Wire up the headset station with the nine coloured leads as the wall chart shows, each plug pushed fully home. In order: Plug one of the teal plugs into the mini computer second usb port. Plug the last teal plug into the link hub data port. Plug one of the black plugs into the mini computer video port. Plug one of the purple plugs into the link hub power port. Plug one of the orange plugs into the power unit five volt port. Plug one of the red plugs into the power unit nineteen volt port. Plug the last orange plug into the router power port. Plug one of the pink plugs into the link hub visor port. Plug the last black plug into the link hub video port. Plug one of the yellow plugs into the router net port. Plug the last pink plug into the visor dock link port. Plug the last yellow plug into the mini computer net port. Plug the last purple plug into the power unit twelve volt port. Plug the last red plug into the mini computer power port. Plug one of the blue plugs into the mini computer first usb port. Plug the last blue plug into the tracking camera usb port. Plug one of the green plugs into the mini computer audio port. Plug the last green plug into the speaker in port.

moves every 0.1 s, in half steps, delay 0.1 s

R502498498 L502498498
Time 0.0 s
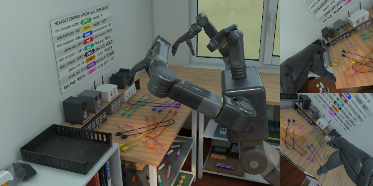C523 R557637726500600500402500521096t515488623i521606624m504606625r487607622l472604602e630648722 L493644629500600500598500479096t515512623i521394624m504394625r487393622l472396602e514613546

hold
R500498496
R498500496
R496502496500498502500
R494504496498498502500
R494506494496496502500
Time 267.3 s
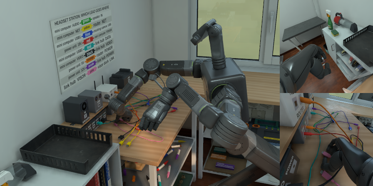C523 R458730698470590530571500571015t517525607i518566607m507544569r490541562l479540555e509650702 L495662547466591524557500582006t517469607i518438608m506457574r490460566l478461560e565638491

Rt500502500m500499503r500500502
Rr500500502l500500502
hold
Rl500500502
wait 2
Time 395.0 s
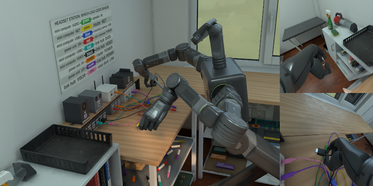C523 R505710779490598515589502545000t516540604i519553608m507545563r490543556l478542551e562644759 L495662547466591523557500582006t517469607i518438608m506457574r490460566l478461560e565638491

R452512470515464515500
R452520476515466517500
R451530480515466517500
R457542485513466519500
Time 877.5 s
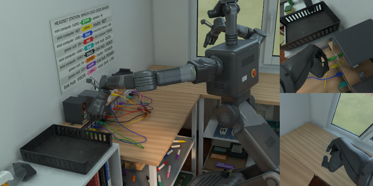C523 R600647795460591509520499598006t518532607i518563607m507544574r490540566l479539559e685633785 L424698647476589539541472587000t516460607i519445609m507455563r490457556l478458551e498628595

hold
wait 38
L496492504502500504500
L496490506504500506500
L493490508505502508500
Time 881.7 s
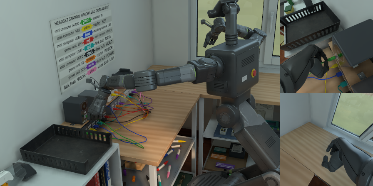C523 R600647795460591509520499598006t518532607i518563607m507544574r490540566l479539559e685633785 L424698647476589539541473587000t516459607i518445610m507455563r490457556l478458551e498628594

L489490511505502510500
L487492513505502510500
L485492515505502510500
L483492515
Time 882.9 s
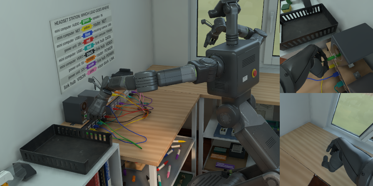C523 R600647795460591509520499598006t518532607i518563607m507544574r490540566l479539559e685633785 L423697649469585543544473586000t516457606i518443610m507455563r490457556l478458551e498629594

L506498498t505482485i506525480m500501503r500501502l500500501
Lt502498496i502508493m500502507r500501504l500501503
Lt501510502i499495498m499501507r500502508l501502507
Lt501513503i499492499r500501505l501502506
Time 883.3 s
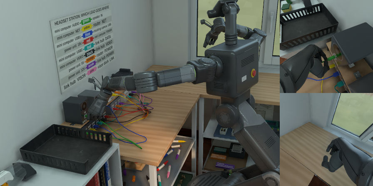C523 R600647795460591509520499598006t518532607i518563607m507544574r490540566l479539559e685633785 L423698648470585543544472586000t517460605i518443608m507457568r490458560l478460554e499629593

Lt501513504i499491499m500500502
Lt500506500i499495500m500500502r500500502l500500502
Lt500500499i500499500m500500502l500500502
L500498498m500500504r500500502
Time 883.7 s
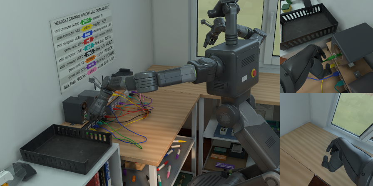C523 R600647795460591509520499598006t518532607i518563607m507544574r490540566l479539559e685633785 L423697649469585543544473586010t518471608i518435607m506457571r490459564l478461558e499629593

L502488498t500499499i500501500m500500502
L506478496m500500502r500501501
L516464495
L525454492t500503500i500497500
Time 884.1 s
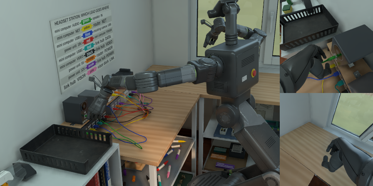C523 R600647795460591509520499598006t518532607i518563607m507544574r490540566l479539559e685633785 L424694648469585543544473586008t518470606i518436608m506457574r490460566l478461560e500628591

L542450497498500500500t499506500i499495500
L560454504496500498500
L579454514488500497500
L591452523480498497500i500499500e498484502
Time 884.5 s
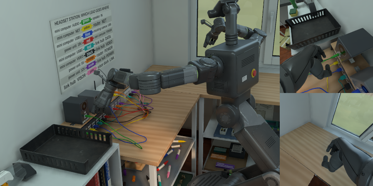C523 R600647795460591509520499598006t518532607i518563607m507544574r490540566l479539559e685633785 L433686648470586541543474586016t517475606i517431608m506457574r490460566l478461560e502628587

L598460535472498494500e484476527
Re502496500 L601470546471498492500e474468552
L598482555469496492500
L594488559471496492500
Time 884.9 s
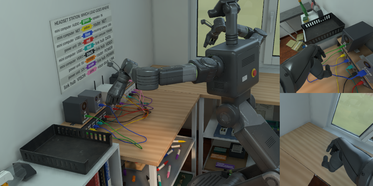C523 R600647795460591509520499598006t518532607i518563607m507544574r490540566l479539559e685632785 L455679656473594522541490591017t517476606i517431608m506457574r490460566l478461560e499623594

L584492560477496492500
L574498554482496495500
L559500543e485476565
L542500531e493474544
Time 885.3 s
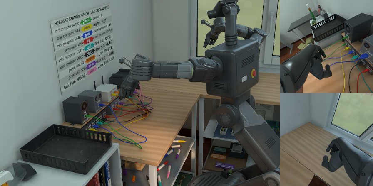C523 R600647795460591509520499598006t518532607i518563607m507544574r490540566l479539559e685632785 L470678666475596510539501592017t517476606i517431608m506457574r490460566l478461560e493618609

Re496506502 L523500516500500498500e496482524
L510500507
hold
hold
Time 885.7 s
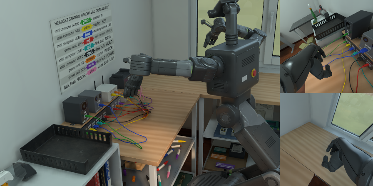C523 R600647795460591509520499598006t518532607i518563607m507544574r490540566l479539559e685633785 L473678668476597510539500592017t517476606i517431608m506457574r490460566l478461560e493616612

L500498498
hold
hold
hold
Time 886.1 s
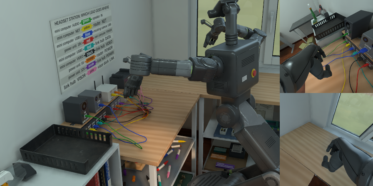C523 R600647795460591509520499598006t518532607i518563607m507544574r490540566l479539559e685633785 L473678668476597510539500592017t517476606i517431608m506457574r490460566l478461560e493616612

hold
hold
hold
hold
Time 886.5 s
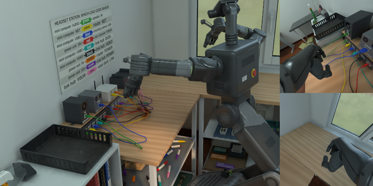C523 R600647795460591509520499598006t518532607i518563607m507544574r490540566l479539559e685633785 L473678668476597510539500592017t517476606i517431608m506457574r490460566l478461560e493616612

done
